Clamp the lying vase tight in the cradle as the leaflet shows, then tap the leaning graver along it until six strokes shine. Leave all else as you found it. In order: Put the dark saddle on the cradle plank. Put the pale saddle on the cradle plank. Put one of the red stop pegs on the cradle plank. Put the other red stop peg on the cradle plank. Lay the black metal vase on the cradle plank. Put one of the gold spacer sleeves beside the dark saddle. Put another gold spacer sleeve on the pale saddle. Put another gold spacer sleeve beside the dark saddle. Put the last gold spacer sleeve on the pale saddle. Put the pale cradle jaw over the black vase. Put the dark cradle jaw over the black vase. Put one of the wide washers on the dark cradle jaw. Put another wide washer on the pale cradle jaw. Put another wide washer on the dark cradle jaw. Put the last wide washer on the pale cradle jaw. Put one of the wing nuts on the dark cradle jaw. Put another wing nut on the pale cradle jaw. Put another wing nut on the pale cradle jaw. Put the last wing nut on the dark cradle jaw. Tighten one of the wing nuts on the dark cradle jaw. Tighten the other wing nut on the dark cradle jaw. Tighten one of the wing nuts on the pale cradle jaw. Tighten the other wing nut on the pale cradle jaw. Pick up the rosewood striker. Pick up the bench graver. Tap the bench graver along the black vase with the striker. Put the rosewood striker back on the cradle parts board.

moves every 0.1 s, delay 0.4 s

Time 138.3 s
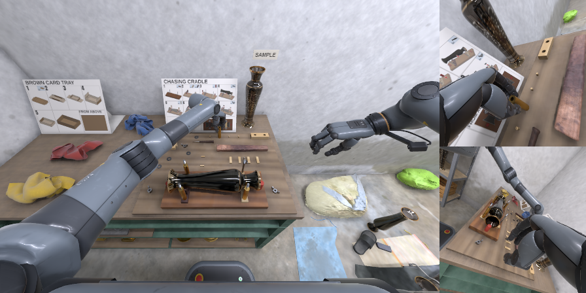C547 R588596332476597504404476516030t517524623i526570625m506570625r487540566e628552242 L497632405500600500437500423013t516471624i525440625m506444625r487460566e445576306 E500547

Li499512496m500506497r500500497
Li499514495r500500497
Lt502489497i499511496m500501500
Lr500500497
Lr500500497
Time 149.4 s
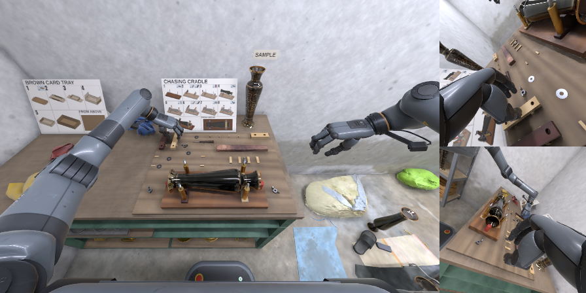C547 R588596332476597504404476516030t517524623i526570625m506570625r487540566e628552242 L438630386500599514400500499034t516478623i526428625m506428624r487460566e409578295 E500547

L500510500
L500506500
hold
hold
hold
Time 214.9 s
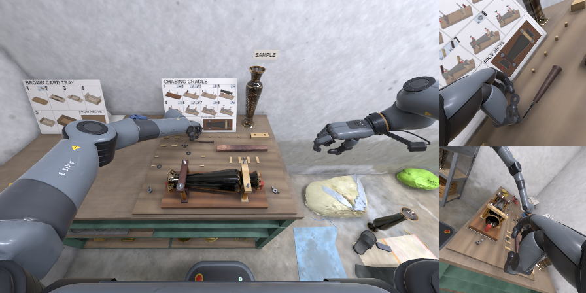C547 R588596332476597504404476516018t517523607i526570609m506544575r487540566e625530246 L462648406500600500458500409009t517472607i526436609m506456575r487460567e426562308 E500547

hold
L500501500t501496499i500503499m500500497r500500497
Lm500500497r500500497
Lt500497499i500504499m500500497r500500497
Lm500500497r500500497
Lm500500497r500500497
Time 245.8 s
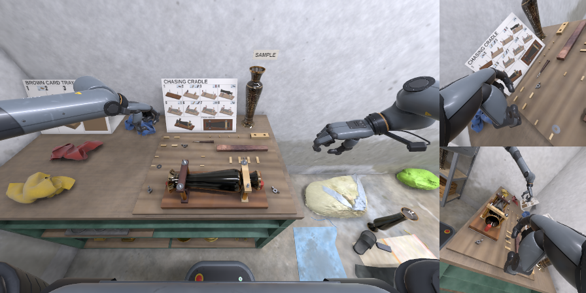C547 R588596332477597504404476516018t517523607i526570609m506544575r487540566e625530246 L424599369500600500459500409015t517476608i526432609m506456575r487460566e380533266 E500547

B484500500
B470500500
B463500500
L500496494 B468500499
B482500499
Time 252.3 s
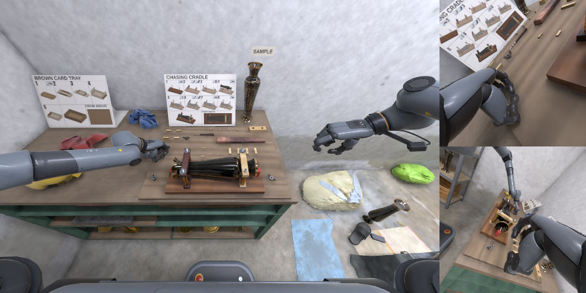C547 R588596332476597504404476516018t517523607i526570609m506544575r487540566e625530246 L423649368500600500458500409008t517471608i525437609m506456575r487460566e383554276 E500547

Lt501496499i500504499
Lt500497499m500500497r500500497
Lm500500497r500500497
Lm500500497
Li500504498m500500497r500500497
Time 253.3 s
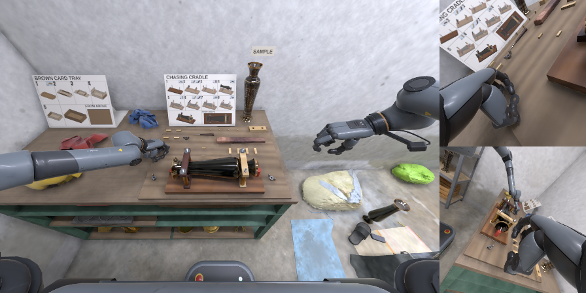C547 R588596332476597504404476516018t517523607i526570609m506544575r487540566e625530246 L423649368500600500458500409008t517472607i525438609m506456568r487460560e383554276 E500547

L500477500
L501477500
L501478499
L502477499
L503477498
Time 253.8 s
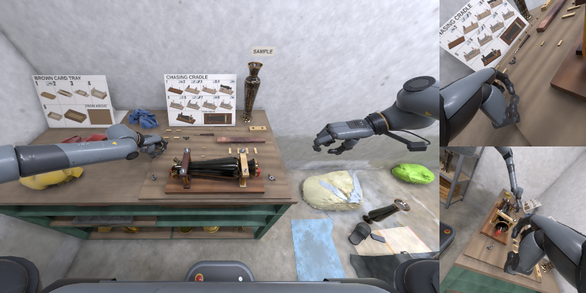C547 R588596332476597504404476516018t517523607i526570609m506544575r487540566e625530246 L423639368500600500458500409008t517472608i525438609m506456565r487458559e382549274 E500547

L504478498
L505479497
L506478497500501500500
L508479496
L511480496e501489498
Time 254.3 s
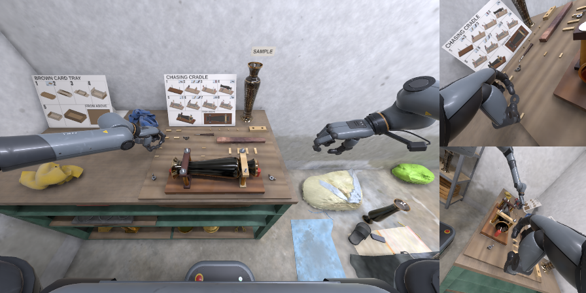C547 R588596332476597504404476516018t517523607i526570609m506544575r487540566e625530246 L424627367500600500459500409009t517472608i525438609m506455565r487458558e381543271 E500547

L513481495e501490498
L517481493500504501500
L524480489500509501500
L534480486499512500500
L542483483499514500500
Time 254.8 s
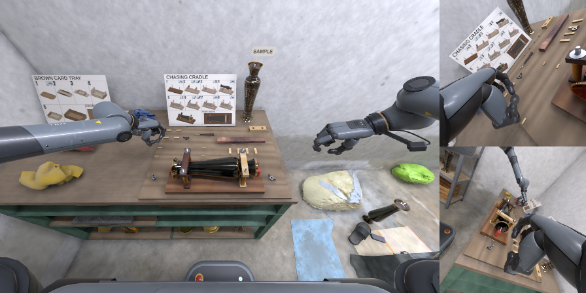C547 R588596332477597504404476516018t517523607i526570609m506544575r487540566e625530246 L429616366500600501458501409009t517472608i525438609m506455565r487458558e380538268 E500547

L548488480500515500500
L549494480500514500500
L550497480500513500500
L550498480500512500500e509501518
L549497480500512499500e512500520
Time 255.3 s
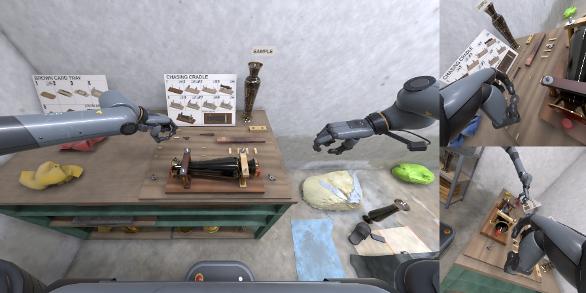C547 R588596332477597504404476516018t517523607i526570609m506544575r487540566e625530246 L446606359499600500442500419009t517472608i525438609m506455565r487458558e381535268 E500547

L549497479499512499500e514499521
L550498479499513500500
L550498480500513500500
L550497480500513499500
L549497480500512500500
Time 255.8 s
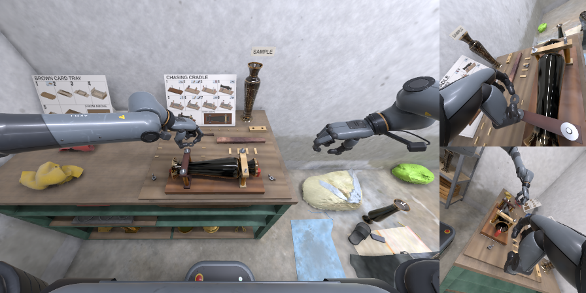C547 R588596332477597504404476516018t517523607i526570609m506544575r487540566e625530246 L473604349500600500424500435009t517472608i525438609m506455565r487458558e385536277 E500547

L550497479500512500500
L550498480500512499500e529501525
L548500481500513499500
L544504482500512500500
L535509485500509499500
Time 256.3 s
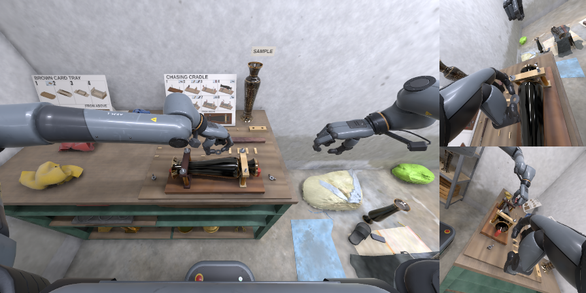C547 R588596332477597504404476516018t517523607i526570609m506544575r487540566e625530246 L500603338499600500411499454009t517472608i525438609m506455565r487458558e396537291 E500547

L520515492500505499500
L508517496
L502512499
L500506500
L500503500
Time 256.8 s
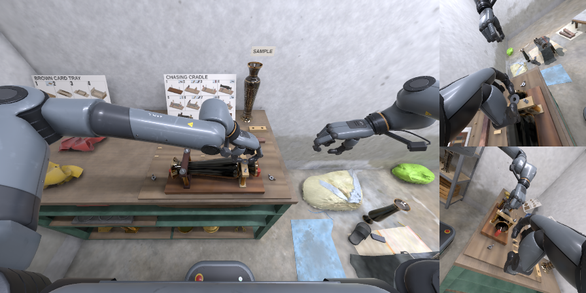C547 R588596332477597504404476516018t517523607i526570609m506544575r487540566e624530246 L523606329500600500404500473009t517472608i525438609m506455565r487458558e412540303 E500547

hold
hold
hold
hold
L499500499
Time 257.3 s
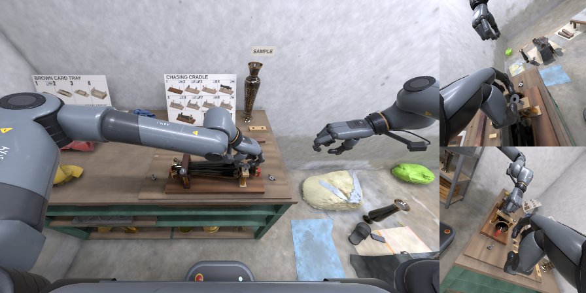C547 R588596332477597504404476516018t517523607i526570609m506544575r487540566e625530246 L524610329500600500404500474009t517472608i525438609m506455565r487458558e414543304 E500547

L499500498499500501500
L499500497498500501500
L499500497
L499502498499500501500
L500503500
L500504500
L500505500
L500505500
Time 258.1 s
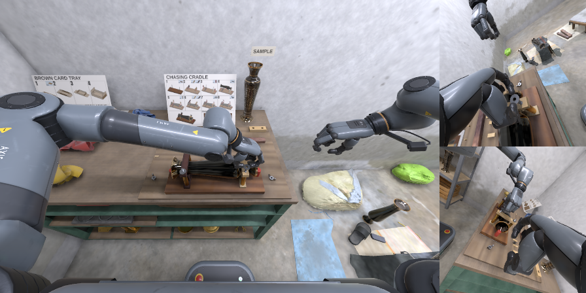C547 R588596332476597504404476516018t517523607i526570609m506544575r487540566e625530246 L523610328499600498404499474009t517472608i525438609m506455565r487458558e414543304 E500547

L500505500i500504499
L500504500t501497499
L500504500
L500504500t501496499
L500505500
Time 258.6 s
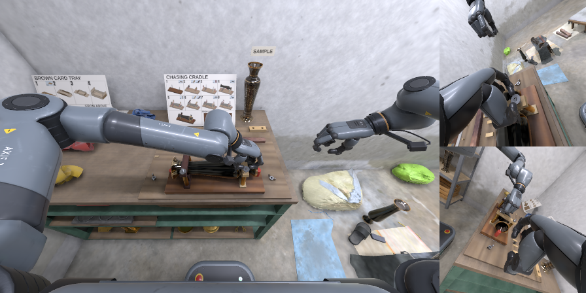C547 R588596332477597504404476516018t517523607i526570609m506544575r487540566e625530246 L523613328498600497404498474008t517471607i525439608m506455565r487458558e415544305 E500547

L500504500
hold
hold
hold
Lt500498499i500502499
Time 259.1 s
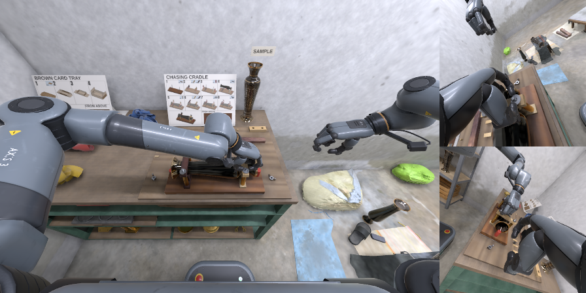C547 R588596332477597504404476516018t517523607i526570609m506544575r487540566e625530246 L523615328498600497404498474007t517471608i525440609m506455565r487458558e415546305 E500547

L500499500t500499500i500501500
L500498500t500501500i500499500
hold
L499498500
L499497500
L500492500t500499500i500498500m500501502r500501502e501492500
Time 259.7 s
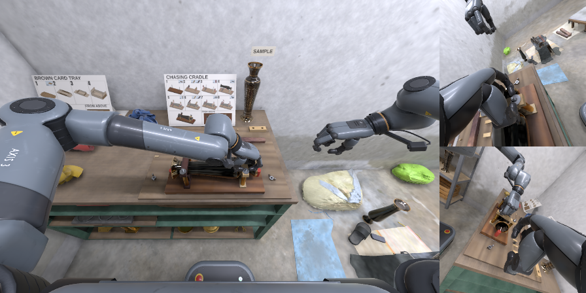C547 R588596332477597504404476516018t517523607i526570609m506544575r487540566e625530246 L523616328498600497404498474007t517471608i525440609m506455565r487458558e415546305 E500547

L499485500t500498500m500501505r500501505
L496474500m500500506r500501505
L490467500m500500506r500501505
L476471502500498500500m500500505r500500504
L462482505501495500500r500500503
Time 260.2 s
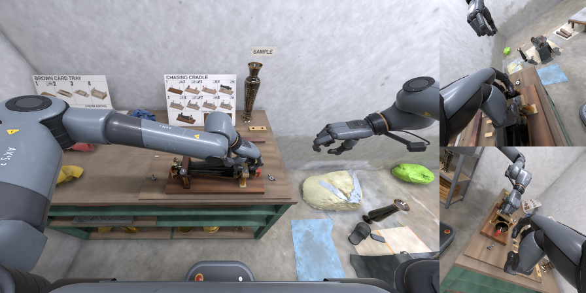C547 R588596332476597504404476516018t517523607i526570609m506544575r487540566e625531246 L523614328498600498404498474009t517472608i525438609m506456566r487459559e415545305 E500547

L453495507500493500500e464491473
L449505508500493500500m500500501e465494470
L449508509500493500500
L451508508500494500500
L450509508500494500500
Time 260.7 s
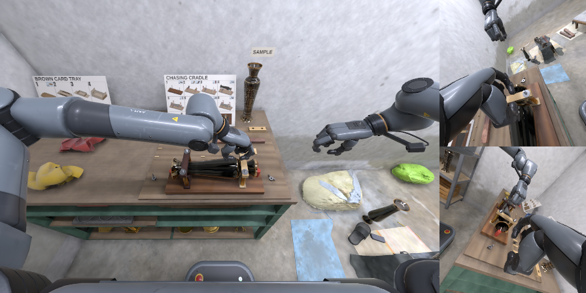C547 R588597332476597504404476516018t517523607i526570609m506544575r487540566e624530246 L511601329499600499405499469007t517470608i525437609m506456574r487460566e406538299 E500547

L449509508500494501500
L449509508500493501500
L450509508500493500500e483495468
L450509508500494500500e486493469
L450508508500494500500
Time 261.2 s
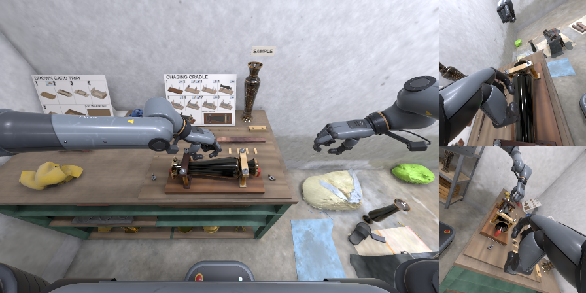C547 R588596332476597504404476516018t517523607i526570609m506544575r487540566e625530246 L484604333500600499410499457007t517470608i525437609m506456575r487460566e388535281 E500547

L450508508500493500500
L450509509500493500500
L450512508500494500500
L452516508500493500500
L459521507501493500500
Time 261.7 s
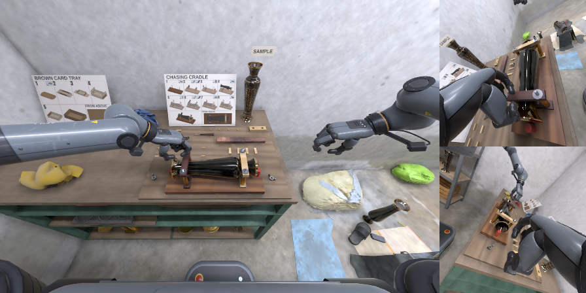C547 R588596332476597504404476516018t517523607i526570609m506544575r487540566e625530246 L456609337500600499416500446007t517470608i525437609m506456575r487460566e379533264 E500547

L466526506501494500500
L475529505
L483530504
L489532502
L493532501e502508513
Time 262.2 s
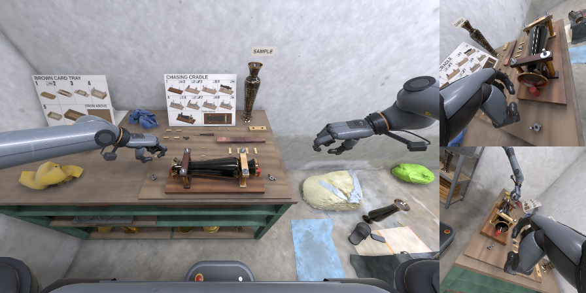C547 R588596332476597504404476516018t517523607i526570609m506544575r487540566e625530246 L432618341501600501423501436007t517470608i525437609m506456575r487460566e377533254 E500547

L496526501500499500500
L498518501
L499513499
L500508500
hold
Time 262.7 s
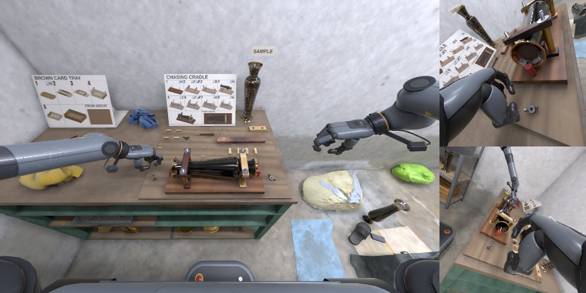C547 R588596332477597504404476516018t517523607i526570609m506544575r487540566e625530246 L424634342500600500424501435007t517470608i525437609m506456575r487460566e377538258 E500547

L500501500
hold
hold
hold
L498506498
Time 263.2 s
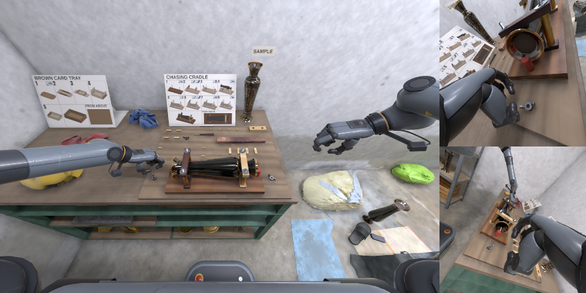C547 R588596332477597504404476516018t517523607i526570609m506544575r487540566e625530246 L423639342500600500424501435007t517470608i525437609m506456575r487460566e377540261 E500547

L496513497
L496515496
L496513497
L497510498
L498506499
L499502499499500500500
hold
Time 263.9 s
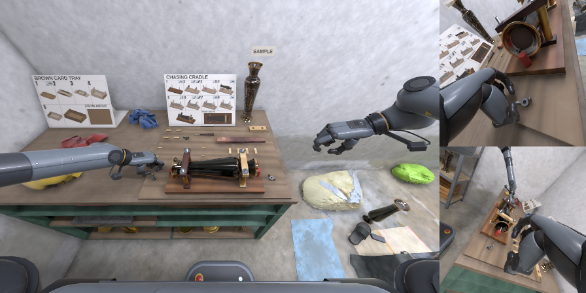C547 R588596332476597504404476516018t517523607i526570609m506544575r487540566e625530246 L422644341500600500424501435007t517470608i525437609m506456575r487460566e377541261 E500547

L500500500
hold
Lt500498500i500503500
Lt500495500i499505500
hold
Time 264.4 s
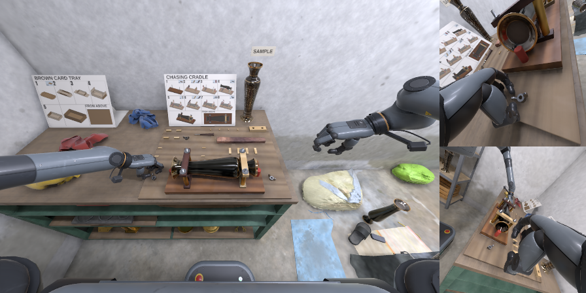C547 R588596332477597504404476516018t517523607i526570609m506544575r487540566e625530246 L421647340500600500424500435007t517470608i525437609m506456575r487460566e377543262 E500547

Li499505500
Lt500498500i499505500
Lt500498500i499505500
Lt500497500i499505500
Lt500496500i500504500
Lt500500499i500501499
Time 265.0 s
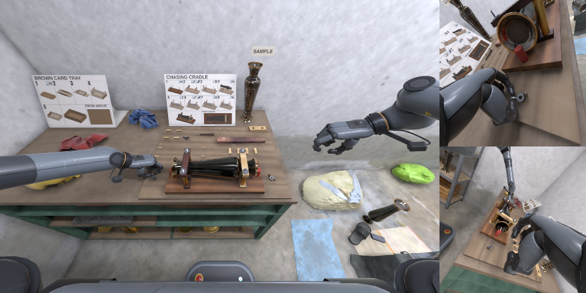C547 R588596332477597504404476516018t517523607i526570609m506544575r487540566e625530246 L421647340500600500424500435000t517466608i525443609m506456575r487460566e377543262 E500547

Lt501498498i500502498m500500499
Lt501496497i500504496m500500497r500500497
Lt501494497i499505497
Lm500500497r500500497
L500498500m500500497r500500497
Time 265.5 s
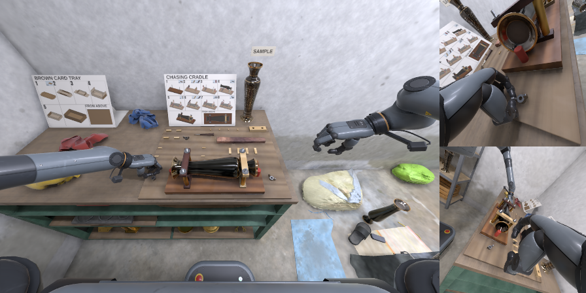C547 R588596332477597504404476516018t517523607i526570609m506544575r487540566e625530246 L421647340500600500424500435000t517464608i524447609m506456575r487460566e377543262 E500547

L500492500i499505497m500500497r500500497
L500485500m500500497r500500497
L501480499m500500497r500500497
L502478499
L504477499m500500497r500499497
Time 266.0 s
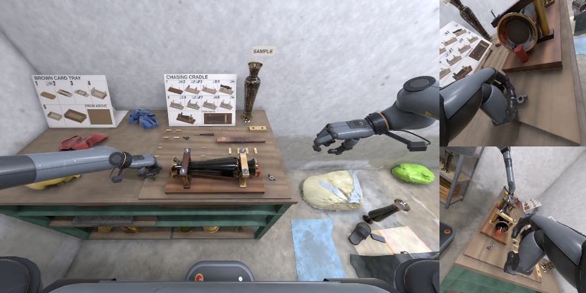C547 R588596332477597504404476516018t517523607i526570609m506544575r487540566e625530246 L421646340500600500424500435000t517463607i524448608m506456570r487459562e377543262 E500547

L506478498500500501500
L507479498
L509479498500502500500m500499498r500499499
L515476497500508500500
L523472495500515500500
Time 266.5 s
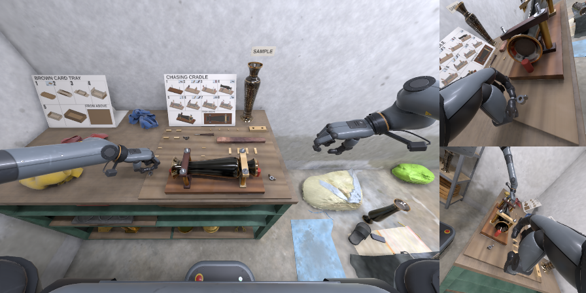C547 R588596332476597504404476516018t517523607i526570609m506544575r487540566e625530246 L422635340500600500424500435000t517463607i524448608m506456566r487459558e376538257 E500547

L533470493500520500500
L541470491500523500500
L545471491500524499500e506495518
L546472491500523499500
L546473491499523500500
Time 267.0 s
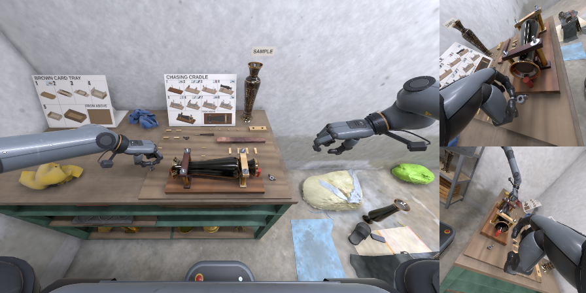C547 R588596332477597504404476516018t517523607i526570609m506544575r487540566e625530246 L429624339499600500418500443000t517463607i524448608m506455564r486458556e376535255 E500547

L545475490499522500500
L542478491500522500500
L537485492500521500500
L525499495500513499500
L514512497
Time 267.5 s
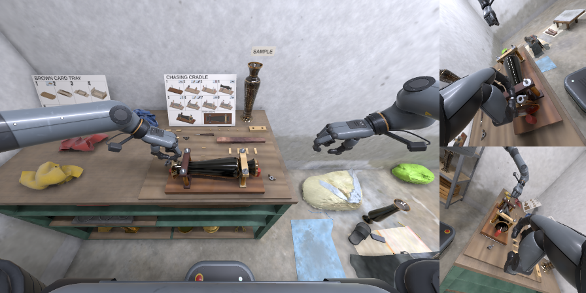C547 R588596332477597504404476516018t517523607i526570609m506544575r487540566e625530246 L455607334500600500401500486000t517463607i524448608m506455564r486458556e380533265 E500547

L505514499
L501509500500500500500
hold
L500501500
hold
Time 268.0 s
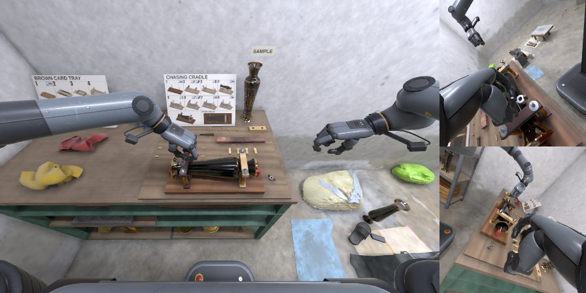C547 R588596332476597504404476516018t517523607i526570609m506544575r487540566e624530246 L470605331500600501401500510000t517463607i524448608m506455564r486458556e385536276 E500547

hold
hold
L499501499499500500500
L498502498498500501500
L497502498497500502500
L496502498496500503500
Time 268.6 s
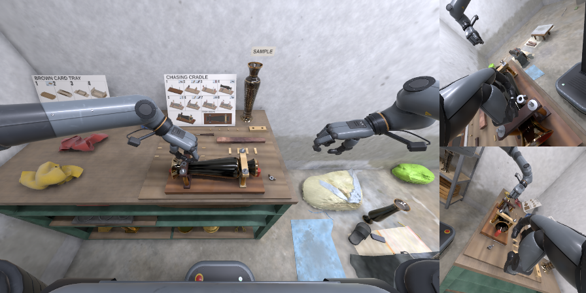C547 R588596332477597504404476516018t517523607i526570609m506544575r487540566e625530246 L470607332500600501401500510000t517463607i524448608m506455564r486458556e385537277 E500547

L496502497496500503500e503496503
L497503497497500502500
L498503498498500502500
L499503499
L499503500
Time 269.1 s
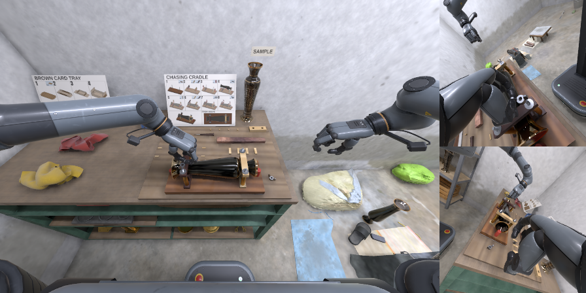C547 R588596332477597504404476516018t517523607i526570609m506544575r487540566e625530246 L468608330497600495401498510000t517463607i524448608m506455564r486458556e386537278 E500547

L500504500
L500505500
L500505500
L500505500
L500505500
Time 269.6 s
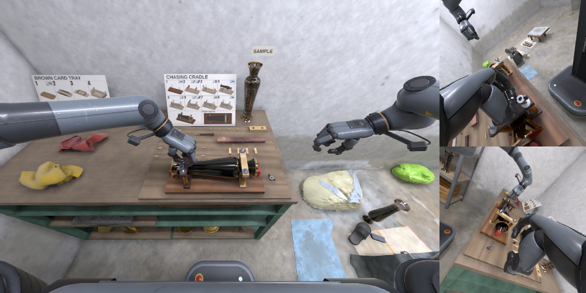C547 R588596332477597504404476516018t517523607i526570609m506544575r487540566e625530246 L467610330495600493401496510000t517463607i524448608m506455564r486458556e386536279 E500547

L500505500
hold
hold
hold
Rt500501500i500498500m500500499 Lt501498499i500503499
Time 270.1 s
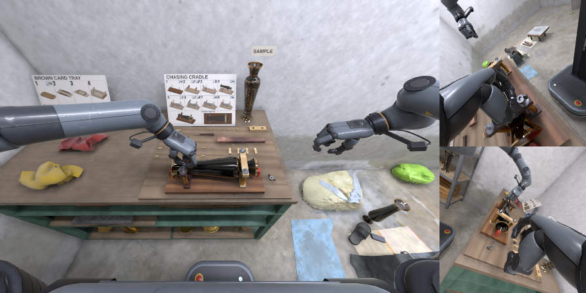C547 R588596332477597504404476516018t517523607i526570609m506544575r487540566e625530246 L468613330495600493401496510000t517463607i524448608m506455564r486458556e387537279 E500547

R500499500t501504500i500496499m500500497r500500497 L500499500t500501500i500499500
R500498500t500501500i500499500m500500499r500499500
Rt500499500m500500501r500500501 L500498500t500502500i500498500
R500499500 Lt500502500i500498500
R500498500 L500497500t500504500i500496500
R500492502 L500491499t500508501i501490500m500501505r500501504
R499486506500501500500 L498483499t501505500m500502507r500502506
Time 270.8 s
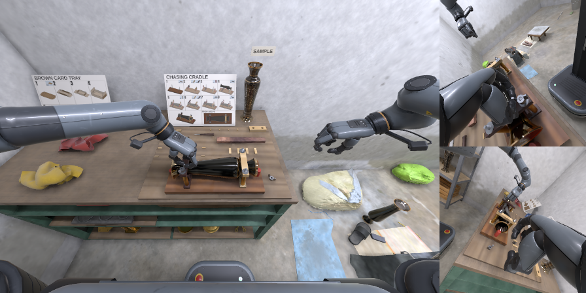C547 R588595332477597504404476516014t517525607i526568608m506544573r487540565e625530246 L468613330495600493401496510000t517464607i524447609m506455564r486458556e387537279 E500547

R495487520500505499500 L492473500500500499500m500502508r500502508
R492493536499510499500 L484467501500499498500m500500506
R490501546499512499500 L467475501501496496500m500499504r500500504
R489507551499514498500 L452487502501493494500
R486510550499516497500 L444495502501493493500
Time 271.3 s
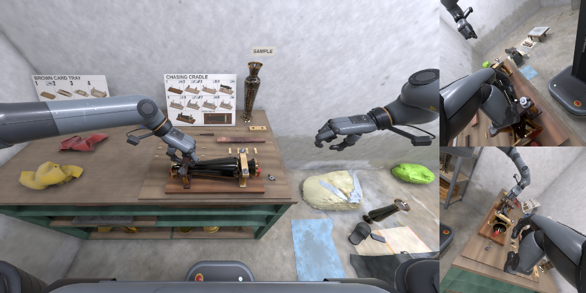C547 R588591334477597505404476518017t517523607i526569609m506544575r487540567e624530246 L467607330495600493401496510008t517471608i525437609m506457569r487459561e386536278 E500547

R484513546499518497500 L443497502502493492500m500500501r500500501
R483515531499521497500e496502513 L444497501502493492500
R484516513498523497500 L445497501501493493500
R486513499498525498500 L445497501501493494500
R487512491498525498500 L446497502502494494500
